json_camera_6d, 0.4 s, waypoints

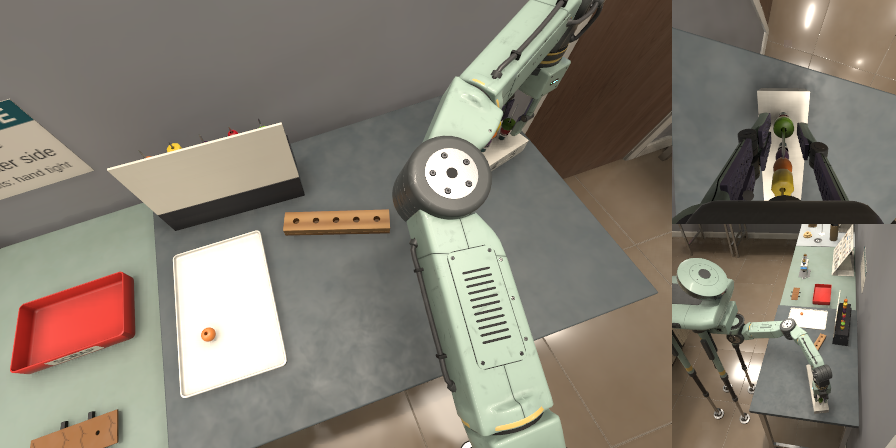R 357 -213 689, 10 47 88, 55 71 -44, 34. Base. Camera 1486, -10 -47 -88
{"arm": {"position": [0.357, -0.213, 0.689], "rotation": [0.829, -0.525, 0.191, 0.550, 0.707, -0.444], "gripper": 0.034}, "base": [0.000, 0.000, 0.000]}

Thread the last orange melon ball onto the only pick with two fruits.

{"arm": {"position": [0.355, -0.222, 0.673], "rotation": [0.829, -0.525, 0.191, 0.550, 0.707, -0.444], "gripper": 0.034}, "base": [0.000, 0.000, 0.000]}
